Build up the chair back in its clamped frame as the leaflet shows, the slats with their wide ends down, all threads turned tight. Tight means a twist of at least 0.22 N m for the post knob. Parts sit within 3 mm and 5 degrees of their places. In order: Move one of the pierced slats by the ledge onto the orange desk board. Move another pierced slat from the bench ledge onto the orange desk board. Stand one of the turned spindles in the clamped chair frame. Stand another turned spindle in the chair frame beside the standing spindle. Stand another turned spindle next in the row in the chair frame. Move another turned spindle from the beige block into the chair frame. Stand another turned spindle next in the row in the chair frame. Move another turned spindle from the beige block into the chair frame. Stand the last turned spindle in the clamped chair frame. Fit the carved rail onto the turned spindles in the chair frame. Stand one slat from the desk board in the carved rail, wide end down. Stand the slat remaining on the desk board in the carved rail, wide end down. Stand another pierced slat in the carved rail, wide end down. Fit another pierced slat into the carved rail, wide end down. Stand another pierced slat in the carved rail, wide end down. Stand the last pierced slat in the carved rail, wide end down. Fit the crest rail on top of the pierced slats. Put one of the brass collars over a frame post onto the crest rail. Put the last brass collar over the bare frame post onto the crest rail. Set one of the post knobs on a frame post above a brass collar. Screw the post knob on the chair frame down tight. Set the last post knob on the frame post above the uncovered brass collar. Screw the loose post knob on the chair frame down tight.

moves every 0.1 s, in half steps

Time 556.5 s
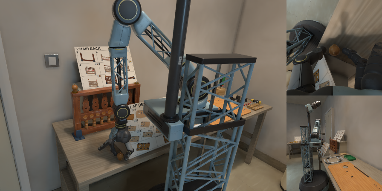C520 R474676474500600500412500547049t500463676i530622660m500535678r470625657e478490475

Rt500510500m500491500
Rt500512500m500489500
Rt500511500m500489500
Rt500502499i500503497m500496499r500499501
Rt500505497i500500499m500489496r500494505
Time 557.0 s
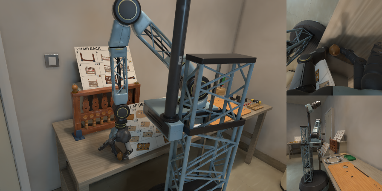C520 R474676474500600500412501547031t500472677i530621660m500527679r470624657e478490476

Rt500510496i500496503m500482493r500493506
R500488500t500511496i500494505r500492506
R499468502t500513496i500494504m500482494r500492506
R495448509499492502500i500496503r500492506
R485434518499480504500i500496502r500492505
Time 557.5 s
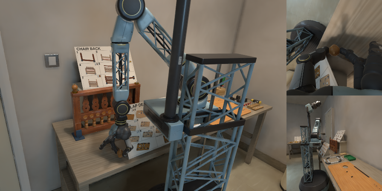C520 R474670474500600499411500545029t500473675i530611668m500525677r470613666e483485478

R478424526498472506500i500495503r500492505
R474414531498466506500r500492505
R473408533500462506500i500494504r500492505
R472406535500462506500i500494503r500492505e595438560
R475404533499464504500r500492504e597444548
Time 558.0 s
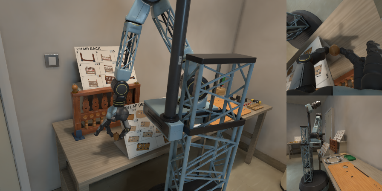C520 R467646482494600497401495515029t500473675i530604673m500525677r470602673e505466494

R477404534499466504500e598450534
R478404532499468504500i500496502e598456523
R478404530499470504500i500495502r500497501
R479404535501470504500
R484408539501470504500
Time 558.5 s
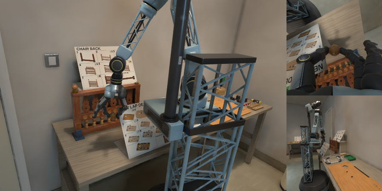C520 R461619491491599495402491484029t500473675i530596676m500525677r470595676e533455501

R490418552501466504500i500498501
R500438570503458503500
R511458587504454501500
R521474595506454502500
R524484598508454501500
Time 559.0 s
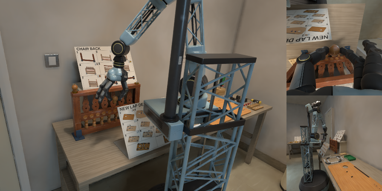C520 R462604511490599494415488448029t500473675i530595676m500525677r470594676e548451502

R528486599508452501500
R525486601506454500500
R528484599507456498500
R528484599507456498500
R528484599507456498500
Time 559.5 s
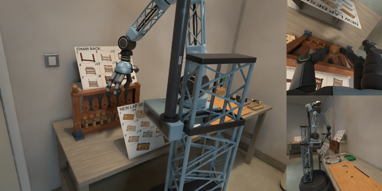C520 R469599539492600495445492417029t500473675i530594676m500525677r470594676e552451505

R528484599506458496500
R528484599506458496500
R526486597506458496500
R526484597505460498500
R524482592505462498500
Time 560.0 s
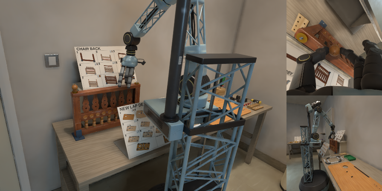C520 R477595566496600497482497402029t500473675i530594676m500525677r470594676e550452512

R523484583503464497500
R519488571503468497500
R516488561503474497500
R514492550503480497500
R510500536503484499500
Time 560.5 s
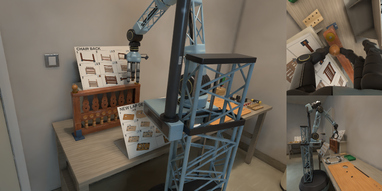C520 R483592584500600499510499400029t500473675i530594676m500525677r470594676e548453519

R504504523503490499500
hold
hold
hold
hold
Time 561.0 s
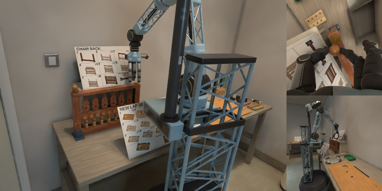C520 R483592587500600500514500401029t500473675i530594676m500525677r470594676e548454520

R516502502
R532504501
R533504502
R523502502
R511500500
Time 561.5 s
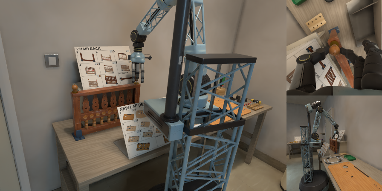C520 R489593588500600500514500401029t500473675i530594676m500525677r470594676e550453519

R504500499
hold
hold
hold
R500502500
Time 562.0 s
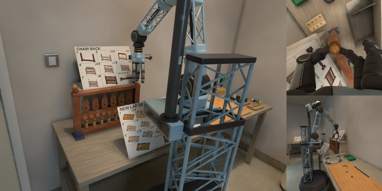C520 R490593588500600500514500401029t500473675i530594676m500525677r470594676e550453518

hold
R498504499
R498504499
R498504499
R499504502
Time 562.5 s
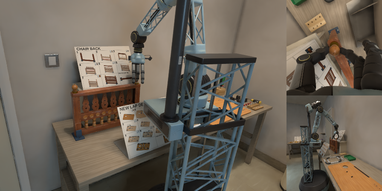C520 R489594588500600500514500401029t500473675i530594676m500525677r470594676e550453519

R500504500
R500504500
R500504500
R500504500
R500504500
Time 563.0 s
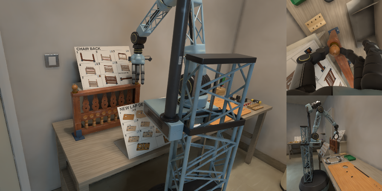C520 R489596588500600500514499401028t500473675i530594676m500525677r470594676e549453520

R500500500t500511497m500481493
hold
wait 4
R497500501500504500500
R497500501500534500500t500513496m500478492
R497500501500566500500t500514496m500477492
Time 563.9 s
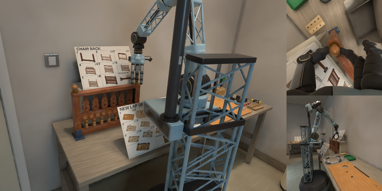C520 R489596588500600500497500400028t500473675i530594676m500525677r470594676e549453520

R498500499500582500500m500477491
R498500499498586499500
R498500499498586499500
R497500501501586498500
R498500499501586498500
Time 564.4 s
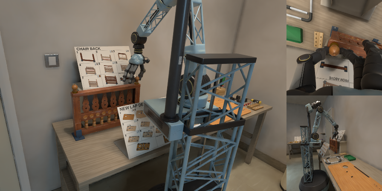C520 R489596588500600500426500432028t500473676i530594676m500524677r470594676e548453519

R498500499498584499500
R497500501498582499500
R498498499500556500500
R498498499500524500500
hold
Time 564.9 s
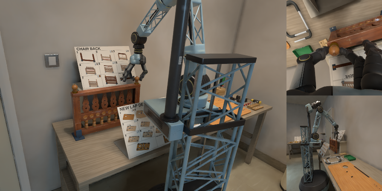C520 R490596588500600499403500475028t500473676i530594676m500524677r470594676e547453518

hold
R496496499
R498494499
R498494499
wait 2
Rt500508500i500501499m500496501
Ri500490504r500490504
hold
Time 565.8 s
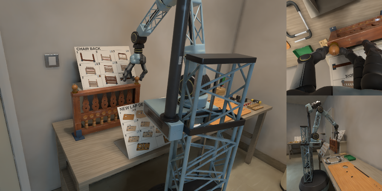C520 R490595588500600499403500475030t500472677i530591678m500526679r470590678e548453518

Rt500511498i500490504m500495500r500490504
Rt500514496i500490503r500490503
Rt500517494i500490503r500490503
Rt500517494i500490503r500490503
Ri500490503r500490502
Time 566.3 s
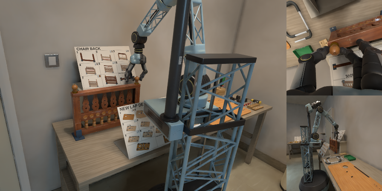C520 R490595588500600499403500475029t500474677i530576683m500527680r470575683e548453518

hold
hold
R494500498500502500500
R494504498500504500500
R494504498500506500500
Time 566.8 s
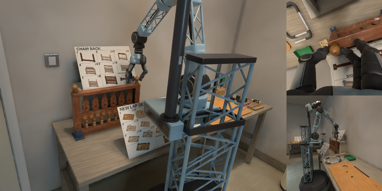C520 R490595588500600499403500478029t500475677i530570684m500527680r470570684e548453518

R492502497500508500500
R492502497500508500500
R492502497500508500500
R492502497500510500500
R492502497500510500500
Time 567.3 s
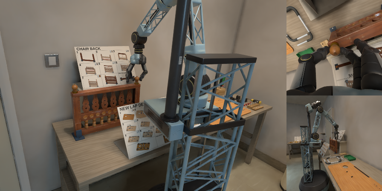C520 R490595588500600499401500486029t500475677i530570684m500527680r470570684e547453518

R492502497500510500500
R492502497500510500500
R492502497500508500500
R492502497499508502500
R492502499499506502500
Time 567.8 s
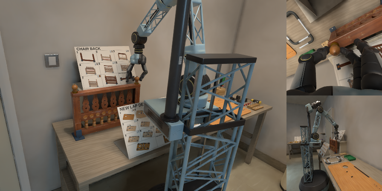C520 R490595588500600499400500494029t500475677i530570684m500527680r470570684e547453518

hold
hold
Rt500492499i500504498m500506500r500501499
Rt500493499i500489502r500490502
Rt500495498i500489502
Rt500494498i500490502m500506500r500490501
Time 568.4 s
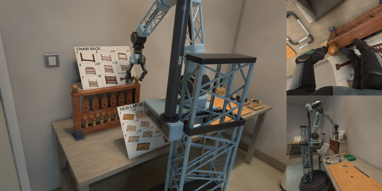C520 R489596588500600499400500494040t500468676i530564685m500532680r470564685e547454518

Rt500493498i500491501r500490501
Rt500490499i500493500m500502500r500490501
Rt500496501i500494500m500501499r500491500
Rt500501502i500495500m500501499
Rt500504501i500496500r500496499
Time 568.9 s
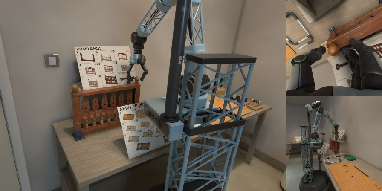C520 R489596588500600499400500494051t500461675i530554686m500535680r470550685e547454518

Ri500496500m500501499r500496499
Rt500503500m500501499r500496499
Ri500497499r500496499
R503500499500498500500r500496499
R505500498500488500500i500498499r500496499
R505500498500474500500i500497499r500496499
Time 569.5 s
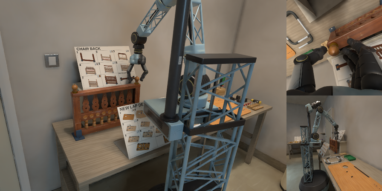C520 R489596587500600499400500490048t500465676i530549685m500537679r470543684e547453518

R503498499500450500500i500496499r500496499
R500498500500428500500i500496499r500496499
R500500500499418502500i500496499
R502500501499416502500i500496499r500497499
R502500501501416503500i500496499r500497499
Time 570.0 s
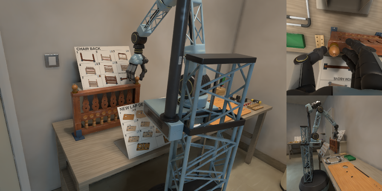C520 R490596587500600499426499433048t500465676i530543684m500537679r470539682e549453519

R500500500502416501500i500497499r500497499
R500500500500416500500i500497499r500497499
R498500499499416502500i500497499r500497499
R500500500499418502500i500497499r500498499
R503500499500444500500i500497499r500498499
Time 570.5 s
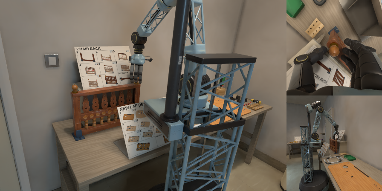C520 R490596587500600499496499400048t500465676i530539682m500537679r470534681e550453520

R500500500i500497499r500498499
Ri500497499r500498499
Ri500497499r500498498
Rt500506500i500498499m500494499
Rt500509500i500498499m500494500r500499499
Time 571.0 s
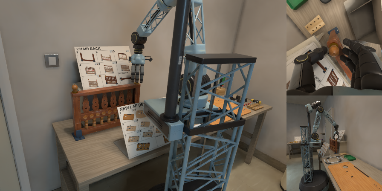C520 R490596587500600499506499400044t500467676i530534680m500534678r470531678e550453520

Rt500509500i500498499
Ri500498498m500495501
Rt500508500i500498498m500494500
Rt500510499i500498499m500494500
Rt500511499m500493500
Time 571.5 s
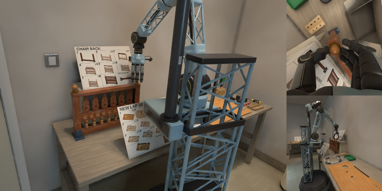C520 R490596588500600499505499400030t500474677i530531678m500527679r470531678e550453520

Rt500512497m500493499
Rt500512496m500492498
Rt500512495m500490497
Rt500511495
Rt500510495
hold
R501500496500502500500t500511495m500485496
R501500496500528500500t500512495
R501500496500560500500t500513495m500485496
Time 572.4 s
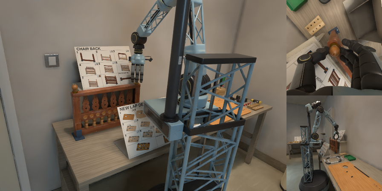C520 R490596588500600499497499400028t500474676i530531678m500525679r470531678e550453520

R501500498500580500500t500515495m500484495
R501500498501584498500t500516495
R501500498501584498500t500517496e491500490
R499498497501584498500
R499498497501586498500
